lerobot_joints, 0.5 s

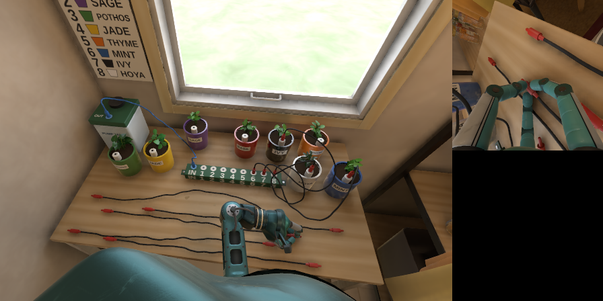R joints -45 -1 92 -83 -99 -90, 408 35 17, 40 -56 -73, -42 59 -69, 11, tips 0 -10 152, 12 7 151, -14 8 150. Torso joints 635. Base. Head 41 52. Camera 86 50 764, 47 41 -78, 66 -75 0
{"j1.pos": -44.9, "j2.pos": -0.8, "j3.pos": 91.6, "j4.pos": -83.5, "j5.pos": -99.4, "j6.pos": -89.6, "grip.pos": 7, "thumb_x.pos": 0.0, "thumb_y.pos": -9.9, "thumb_z.pos": 152.2, "index_x.pos": 12.3, "index_y.pos": 7.1, "index_z.pos": 151.2, "middle_x.pos": -14.4, "middle_y.pos": 8.3, "middle_z.pos": 150.3, "t1.pos": 635.2, "forward.pos": 0.0, "left.pos": 0.0, "turn_left.pos": 0.0, "pan.pos": 41.3, "tilt.pos": 51.6}

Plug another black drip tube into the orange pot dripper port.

{"j1.pos": -44.6, "j2.pos": -0.7, "j3.pos": 90.8, "j4.pos": -83.3, "j5.pos": -99.1, "j6.pos": -89.4, "grip.pos": 19, "thumb_x.pos": 0.0, "thumb_y.pos": 17.3, "thumb_z.pos": 132.4, "index_x.pos": -23.4, "index_y.pos": -13.4, "index_z.pos": 121.2, "middle_x.pos": 19.9, "middle_y.pos": -12.0, "middle_z.pos": 122.8, "t1.pos": 634.9, "forward.pos": 0.0, "left.pos": 0.0, "turn_left.pos": 0.0, "pan.pos": 41.3, "tilt.pos": 51.6}
